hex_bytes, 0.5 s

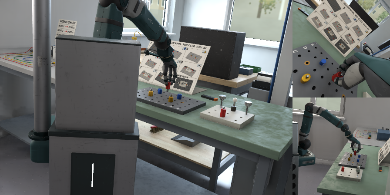R 138 324 1422, 1 100 0, 59 0 81, 14, tips 15 33 124, 22 62 125, 4 61 125. Base. Camera 1272, 2 28 96, 100 -9 0

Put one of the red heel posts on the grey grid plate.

DBF82088B7FB80D51AFEC800800800800800800800800800800800800
